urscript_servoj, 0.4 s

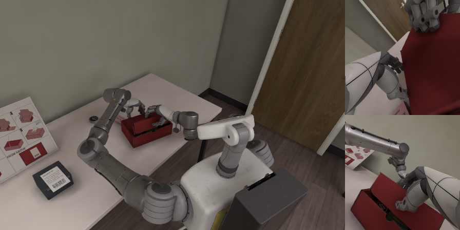R joints 54 45 -60 133 2 -65 77, 601 0 921, 51 39 -77, 71 32 63, 40, tips 14 22 134, 25 78 135, 6 79 135, -12 80 132. L joints 72 34 -47 76 96 -68 -34, 745 21 851, 5 -14 -99, -14 98 -14, 60, tips 12 -13 134, 25 -89 135, 6 -89 136, -12 -89 131. Torso joints 535. Base. Camera -258 470 1748, 64 -45 -62, -52 -85 9
servoj([0.9498, 0.7923, -1.0485, 2.3217, 0.0414, -1.1367, 1.3512]) # right
rq_move(156) # right
set_thumb([0.014, 0.022, 0.134]) # right
set_index([0.025, 0.078, 0.135]) # right
set_middle([0.006, 0.079, 0.135]) # right
set_ring([-0.012, 0.080, 0.132]) # right
servoj([1.2631, 0.5963, -0.8214, 1.3304, 1.6772, -1.1818, -0.5866]) # left
rq_move(107) # left
set_thumb([0.012, -0.013, 0.134]) # left
set_index([0.025, -0.089, 0.135]) # left
set_middle([0.006, -0.089, 0.136]) # left
set_ring([-0.012, -0.089, 0.131]) # left
set_torso([0.535])
set_base([0.000, 0.000, 0.0000])

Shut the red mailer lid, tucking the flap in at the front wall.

servoj([0.8421, 0.7589, -1.0603, 2.3042, -0.1452, -1.0823, 1.3615]) # right
rq_move(157) # right
set_index([0.024, 0.080, 0.136]) # right
set_middle([0.006, 0.081, 0.135]) # right
set_ring([-0.012, 0.081, 0.131]) # right
rq_move(108) # left
set_thumb([0.013, -0.013, 0.134]) # left
set_base([0.000, 0.000, -0.0003])
